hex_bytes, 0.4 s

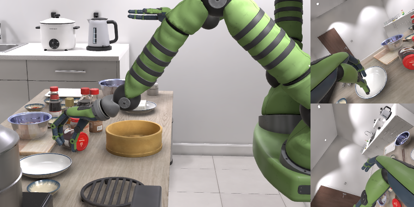R -59 97 1614, -92 -9 -38, -39 14 91, 118, tips 15 -28 141, 23 110 144, 6 110 144. L -260 466 1268, -40 91 11, 89 41 -19, 29, tips 15 -19 147, 23 -63 144, 6 -63 144. Camera 561, 0 26 97, 100 0 0

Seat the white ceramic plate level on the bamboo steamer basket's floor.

8008007FF80080080000080080080080080080080080080080A8428D37F67F67F7BFD800800800800800800800800800
